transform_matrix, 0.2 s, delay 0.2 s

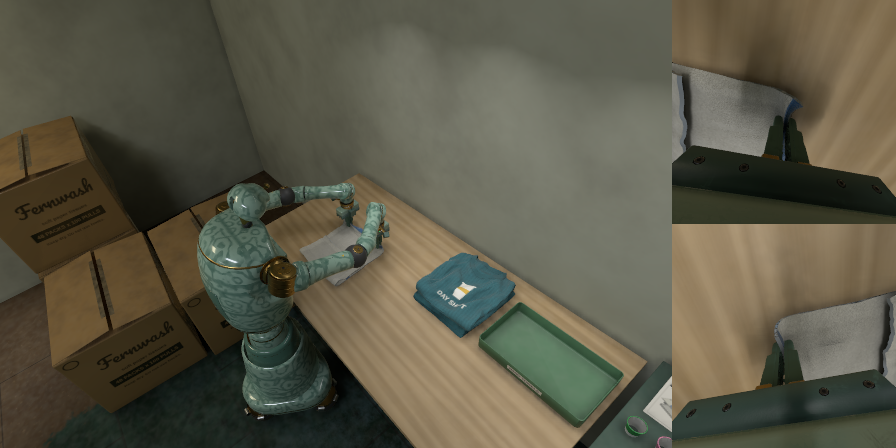R 618 -97 31, -4 0 -100, -100 -5 4, 4. L 609 120 33, -3 1 -100, 100 4 -3, 5. Base. Camera -169 -1202 1428, 35 66 -67, 81 -57 -14
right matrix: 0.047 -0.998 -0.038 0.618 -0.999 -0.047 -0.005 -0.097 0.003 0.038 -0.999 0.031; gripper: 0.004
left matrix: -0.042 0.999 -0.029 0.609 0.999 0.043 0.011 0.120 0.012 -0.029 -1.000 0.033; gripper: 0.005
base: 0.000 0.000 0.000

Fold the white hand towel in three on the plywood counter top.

right matrix: 0.046 -0.999 0.015 0.591 -0.999 -0.046 0.001 -0.099 0.000 -0.015 -1.000 0.065
left matrix: -0.043 0.999 0.017 0.584 0.999 0.043 0.012 0.119 0.012 0.018 -1.000 0.067
